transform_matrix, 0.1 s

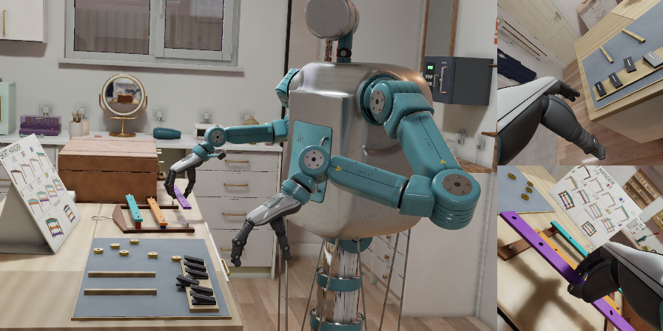R 283 -533 85, 6 1 -100, 99 -9 6, 18, tips 17 32 123, 21 66 126, 5 65 125. L 380 291 126, 0 0 -100, -100 0 0, 96, tips 15 12 123, 21 -106 124, 4 -106 125. Base. Camera 983 1526 530, -41 -90 -15, -91 41 5
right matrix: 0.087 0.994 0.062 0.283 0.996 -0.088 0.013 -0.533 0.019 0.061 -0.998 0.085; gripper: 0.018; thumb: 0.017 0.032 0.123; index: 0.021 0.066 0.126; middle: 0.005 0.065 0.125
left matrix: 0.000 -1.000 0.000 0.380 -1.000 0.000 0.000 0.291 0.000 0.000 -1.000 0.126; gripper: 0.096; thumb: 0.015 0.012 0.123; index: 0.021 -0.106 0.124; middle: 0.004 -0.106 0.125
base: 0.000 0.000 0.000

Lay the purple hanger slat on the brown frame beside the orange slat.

right matrix: 0.079 0.995 0.057 0.281 0.997 -0.079 0.007 -0.535 0.011 0.056 -0.998 0.067; gripper: 0.004; thumb: 0.018 0.049 0.117; index: 0.020 0.058 0.124; middle: 0.005 0.056 0.122
